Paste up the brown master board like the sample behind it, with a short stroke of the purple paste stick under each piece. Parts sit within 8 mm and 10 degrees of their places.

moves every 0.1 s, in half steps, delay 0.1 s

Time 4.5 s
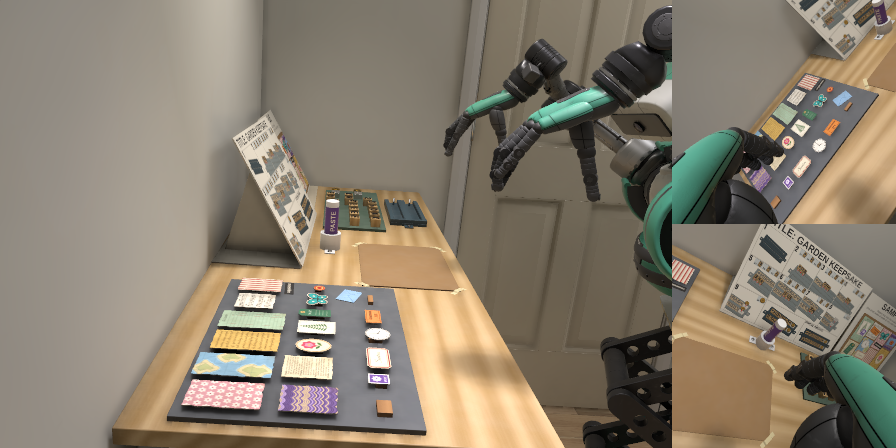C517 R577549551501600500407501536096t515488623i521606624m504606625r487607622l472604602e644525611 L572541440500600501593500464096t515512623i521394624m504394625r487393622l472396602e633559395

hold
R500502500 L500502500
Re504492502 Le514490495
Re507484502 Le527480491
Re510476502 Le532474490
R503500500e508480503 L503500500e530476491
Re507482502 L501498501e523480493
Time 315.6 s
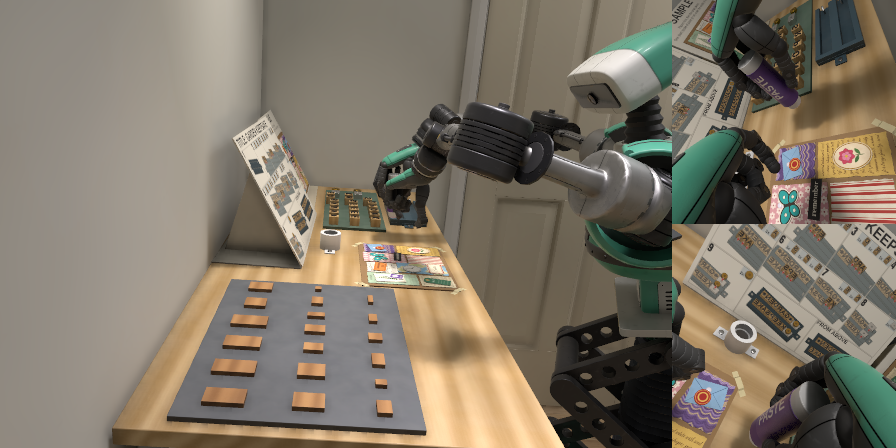C517 R541586593500600494400500507024t515525625i524565626m506564625r490543556l478542551e642544634 L547589556500600500552500415037t515489614i515417615m506456574r490460566l479461559e556528450

L512478484500462500500
L515478484500462500500e510472508
L516478482500462500500e511468506
R500498500 L516480482499464501500
R494498497 L516480482499464501500
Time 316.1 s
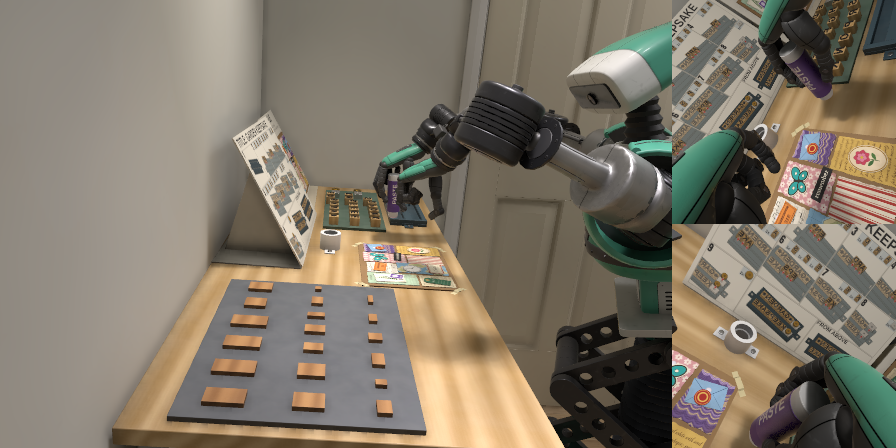C517 R541586593500600494400500507024t515525625i524565626m506564625r490543556l478542551e642544634 L550584551500600500576500435037t515489614i515417615m506456574r490460566l479461559e558523450

R485498492 L515480481500462500500
R474498486501500501500 L517480480500462500500
R461496478 L518480478500464500500
R449494474501496504500 L519480477500464500500e513472515
R438494467500494506500 L521480475500464500500e515472516
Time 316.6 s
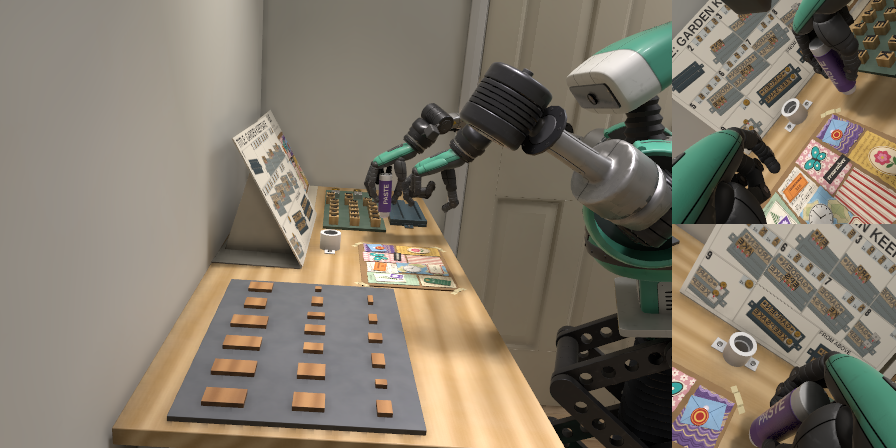C517 R533585589498600495400499506024t515525625i524565626m506564625r490543556l478542551e633543630 L555578545500600501595500468037t515489614i515417615m506456574r490460566l479461559e561516454

R431494463501494507500 L522478474499462501500e513474515
R427496461501494507500e440494458 L525476471500464500500e514476512
R428498463501496507500 L527476467499470499500
R434498466501496504500 L531474466499478499500
R443506470500498503500 L528478469499486499500
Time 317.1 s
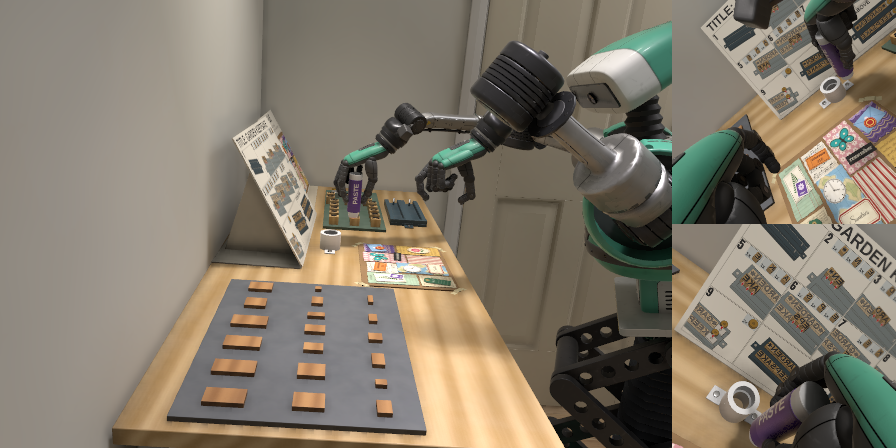C517 R514585580494600495400494501024t515525625i524565626m506564625r490543556l478542551e618543619 L562572537500600500600500497037t515489614i515417615m506456574r490460566l479461559e564510455

R450510475 L521480475
R461516481 L515486484
R474522486 L509490489
R486524494 L506496495
R496522498
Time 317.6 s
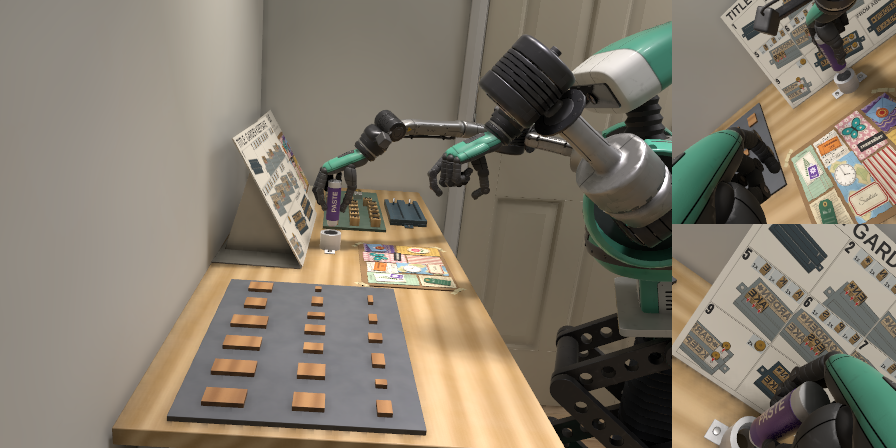C517 R504590575494600495400494501024t515525625i524565626m506564625r490543556l478542551e610545611 L566569533500600500600500500037t515489614i515417615m506456574r490460566l479461559e566509452

R500520500
R501518499
R500514500
R501510501
R501506501
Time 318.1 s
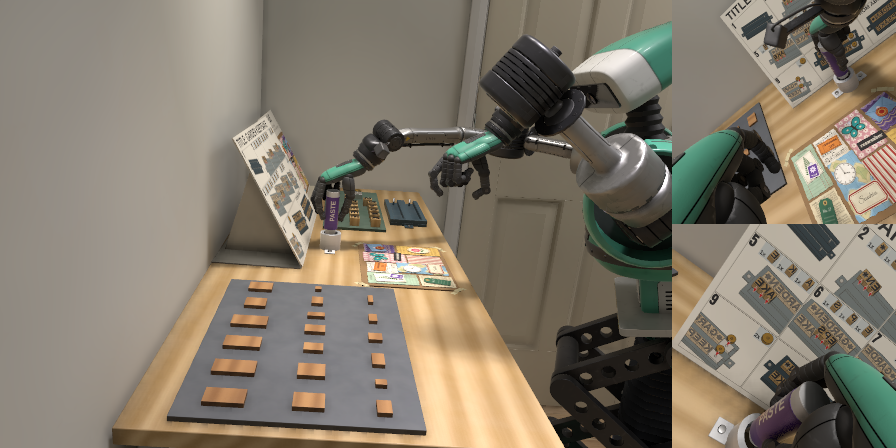C517 R504594575493600495400493501024t515525625i524565626m506564625r490543556l478542551e610547611 L566569533500600500600500500037t515489614i515417615m506456574r490460566l479461559e566509452

hold
hold
hold
R504500496507500507500
R506502495513500515500
R507502493515500516500
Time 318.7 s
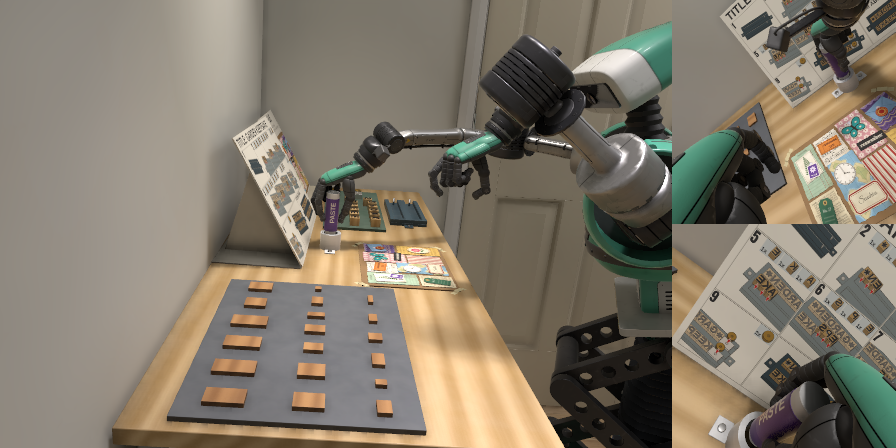C517 R504595575491600497400491501024t515525625i524565626m506564625r490543556l478542551e611547612 L566569533501600500600499500037t515489614i515417615m506456574r490460566l479461559e566509452

R506504495513500515500
R503506494
R502506496
R503504497 L500498500
hold
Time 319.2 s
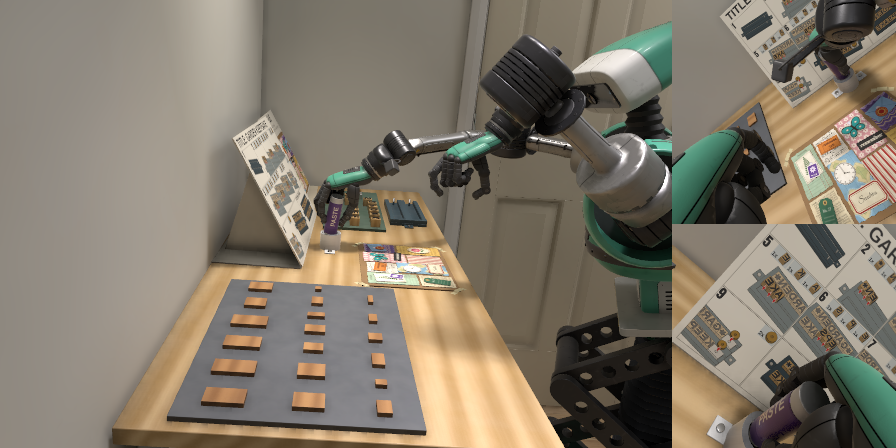C517 R505596574482598506402482500024t515525625i524565626m506564625r490543556l478542551e612547614 L566569533500600500600500500037t515489614i515417615m506456574r490460566l479461559e566509452

R501500501495500494500
R497500503489500488500
R494500505487500485500
R494500505487500485500
R496500504490500492500
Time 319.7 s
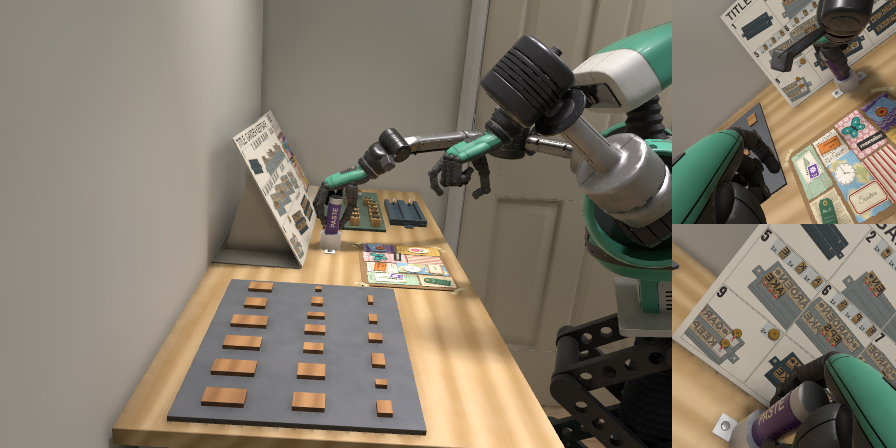C517 R505597575490600498400490501024t515525625i524565626m506564625r490543556l478542551e611548612 L566569533500600500600500500037t515489614i515417615m506456574r490460566l479461559e566509452

R499502501
R500504503
R499504501500500500500
R500504500
hold
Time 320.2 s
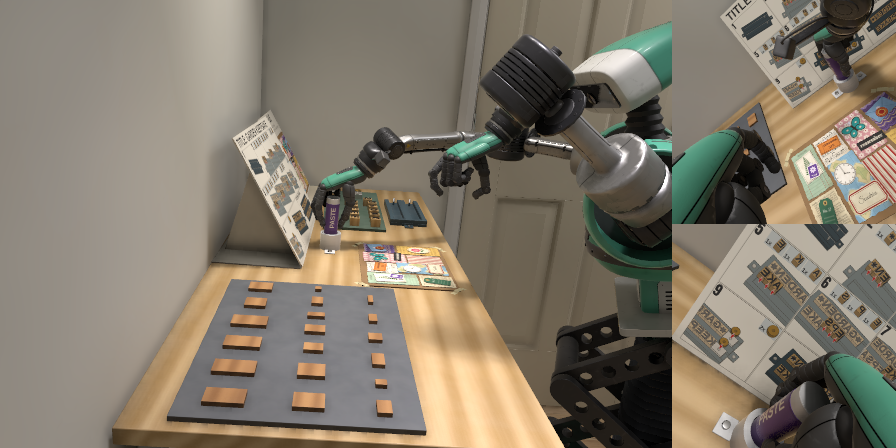C517 R504598575492600495400492501024t515525625i524565626m506564625r490543556l478542551e610549612 L566569533500600500600500500037t515489614i515417615m506456574r490460566l479461559e566509452

hold
hold
R500502500t500505499i499497499m500499500
R500504500503500500500t500501500i500499500m500499500
R500504500t500499500i500501500m500501500
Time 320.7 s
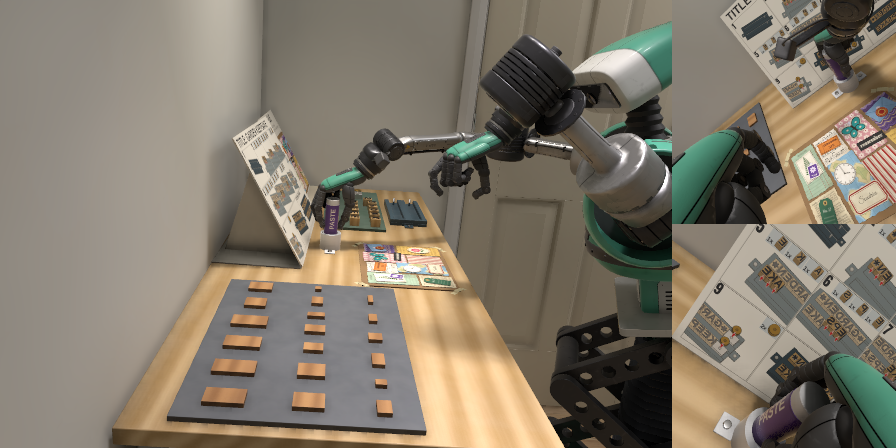C517 R504599575492600495400492501025t515525625i524566626m506564625r490543556l478542551e610549612 L566569533500600500600500500037t515489614i515417615m506456574r490460566l479461559e566509452

R500502500t500498500i500502500m500502500
Rt500498500i500503500m500503500
Rt500497500i500503500m500503500
Rt500493500i500509500m500509500r500498503l501498502
Rt500489500i500513500m500514500r500499503l500499503
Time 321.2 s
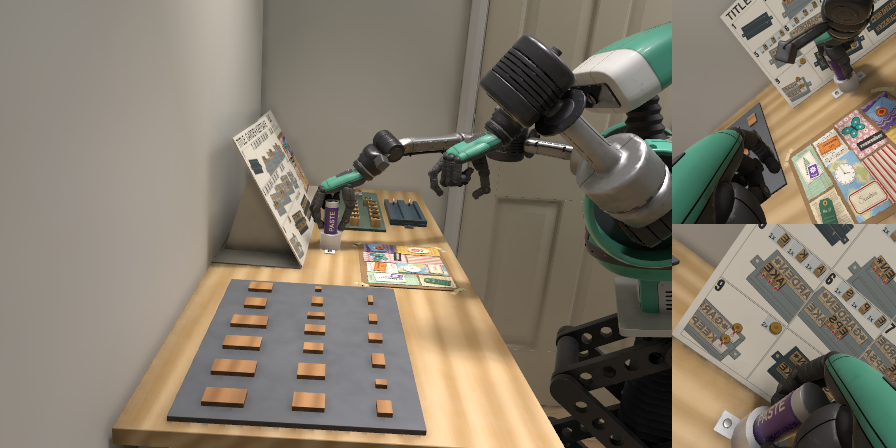C517 R504599575492600496400492501032t515522625i524569626m506568625r490543556l478542551e610549611 L566569533500600500600500500037t515489614i515417615m506456574r490460566l479461559e566509452

R501494499i499512500m500513500r500497504l501498505
R501484499r500499505l500499503
R500470500l500500502
R500456500r500500504l500500502
R500440500500500497500
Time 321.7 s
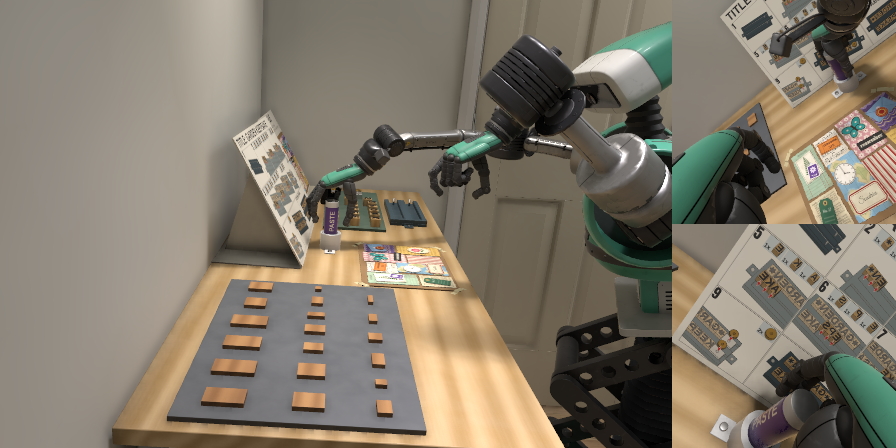C517 R504594575492600496400492501056t515511625i523583626m506582625r490540564l478540557e610547611 L566569533500600500600500500037t515489614i515417615m506456574r490460566l479461559e566509452

R503428500502500496500r500500502
R507418505503500494500l500500501
R514414509505500493500
R532432520505500493500l501500501
R548458532503500494500
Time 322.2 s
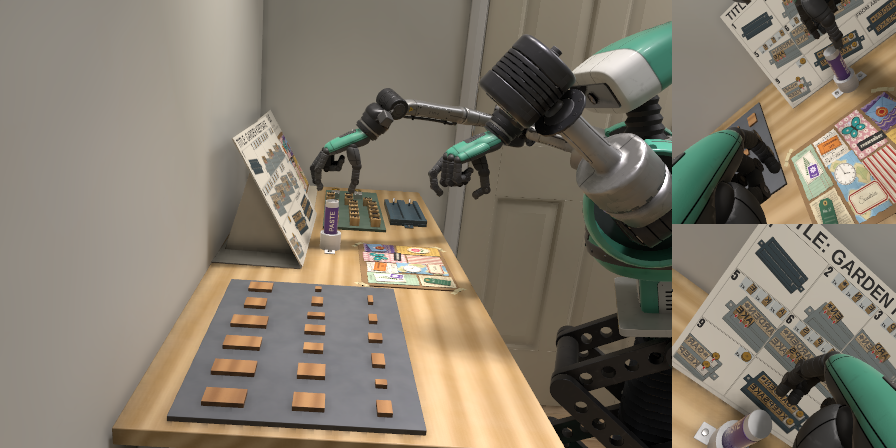C517 R507575576497600499400497501056t515511625i523583626m506582625r490540565l478540558e610539610 L566569533500600500600500500037t515489614i515417615m506456574r490460566l479461559e566509452

R553482538502500496500
R551496535502500496500l500499501
R540502529
R530502521
R522502515
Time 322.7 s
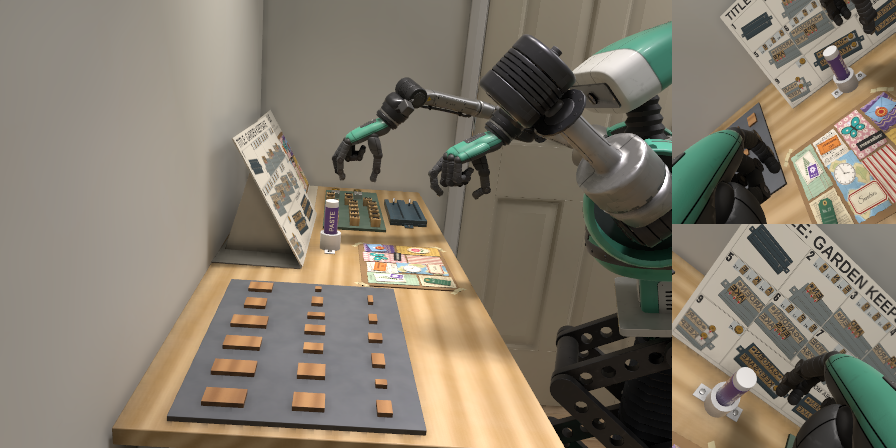C517 R520572586499600500400499501056t515511625i523583626m506582625r490540566l479539560e621537620 L566569533501600500600499500037t515489614i515417615m506456574r490460566l479461559e566509452

R517502509
R508500503
hold
hold
hold
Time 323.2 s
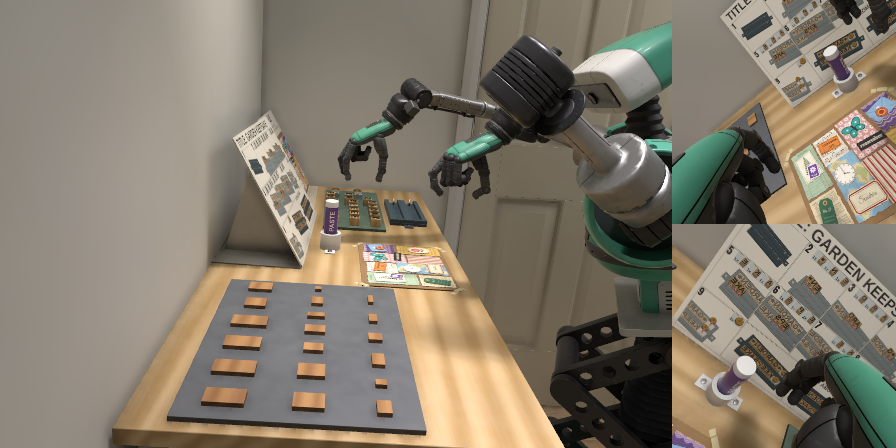C517 R522572587500600500400500501056t515511625i523583626m506582625r490540566l479539560e623537622 L566569533500600500600500500037t515489614i515417615m506456574r490460566l479461559e566509452

hold
hold
hold
hold
hold
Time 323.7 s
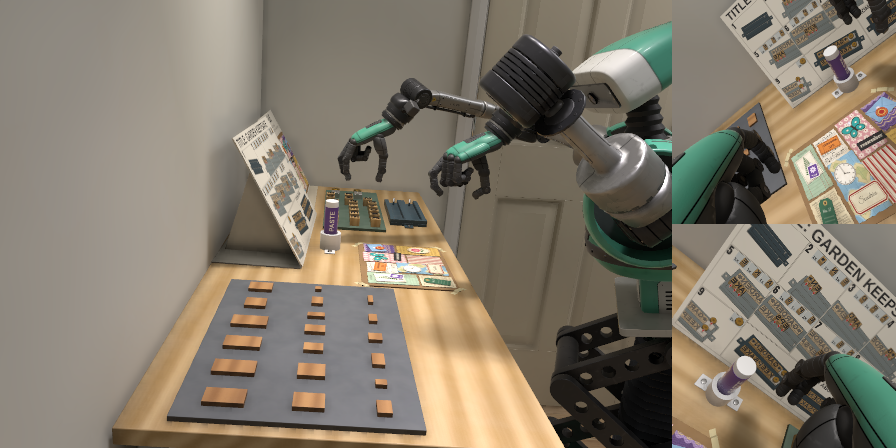C517 R522572587500600500400500501056t515511625i523583626m506582625r490540566l479539560e623537622 L566569533500600500600500500037t515489614i515417615m506456574r490460566l479461559e566509452

done
